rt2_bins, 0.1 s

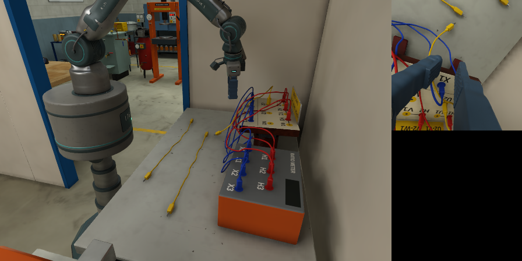R 632 -74 209, 7 23 -97, 3 97 23, 26. Base. Camera 503 -1032 532, -2 89 -46, 100 1 -2

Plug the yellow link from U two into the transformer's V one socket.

0 121 128 110 128 138 114 181 128 128 128
